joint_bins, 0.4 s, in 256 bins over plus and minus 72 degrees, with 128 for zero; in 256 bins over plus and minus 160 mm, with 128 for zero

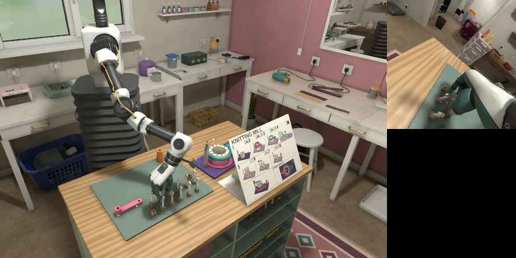R joints 19 48 46 14 -96 119, 240 -706 896, 1 0 -100, -86 -51 -1, 6, tips 15 32 124, 16 62 125, 6 44 74, -10 40 66, -21 39 59. Torso joints 446. Base. Camera 224 -1509 1672, 14 85 -51, 99 -15 2

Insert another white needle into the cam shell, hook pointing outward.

128 128 128 128 128 128 0 128 134 128 129 122 128 128 128 128 128 128 128 128 128 128 128 128 128 128
